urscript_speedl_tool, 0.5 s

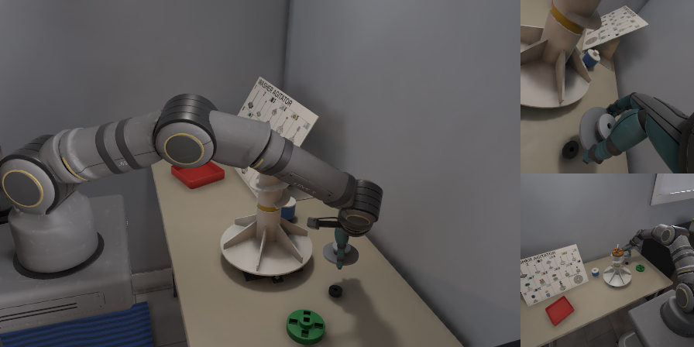R 199 555 711, 0 100 0, 20 0 98, 67, tips 13 -1 105, 17 80 107, 3 77 105. Base. Camera 657, 2 47 88, 100 -5 0

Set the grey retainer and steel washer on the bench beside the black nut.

speedl(in_tool([-0.011, -0.005, 0.028, 0.00, 0.00, 0.00]), a=5)
rq_move(90)
set_thumb([0.000, 0.000, 0.000])
set_index([0.000, 0.000, 0.000])
set_middle([0.000, 0.000, 0.000])
set_base([0.000, 0.000, 0.000])
